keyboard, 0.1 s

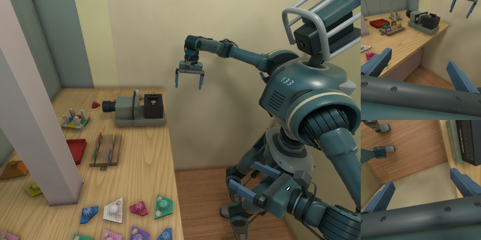R 72 432 877, -1 100 -7, -100 -1 1, 110. L 216 423 328, -62 26 74, 78 9 62, 110. Base. Camera 1547, 4 60 80, 100 -7 0

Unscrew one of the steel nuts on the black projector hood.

R> r4 w6 i1 e1
